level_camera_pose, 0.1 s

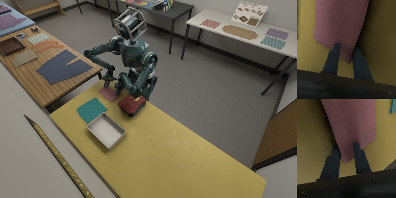R -476 1102 1049, -38 82 -42, -54 -57 -62, 24. L -337 1102 938, -37 82 -43, 53 57 63, 24. Base. Camera 1125, -1 78 62, 100 2 0
R381775512462582458446443438024 L416776484463582457553557563024 B500500500

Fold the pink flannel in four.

R381775513464584460445446436024 L416775485464584459554554565024
